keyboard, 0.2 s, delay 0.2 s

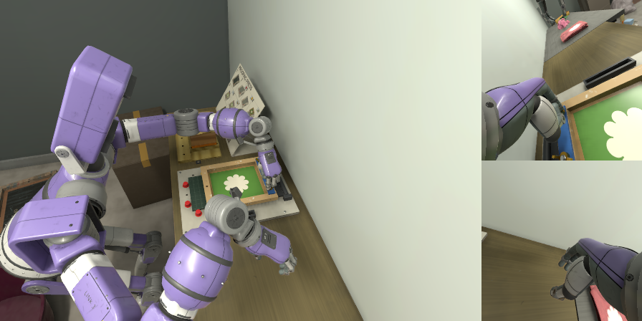R 75 631 280, 0 100 0, 98 0 -19, 46, tips 15 17 125, 21 77 126, 4 77 126, -13 77 122. L 97 750 620, 1 100 -2, -39 2 92, 0, tips 21 -44 80, 15 -64 128, 6 -44 74, -10 -40 66. Base. Camera 822, 0 71 71, 100 0 0

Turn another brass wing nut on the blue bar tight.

L> w1 index 1 3 -2
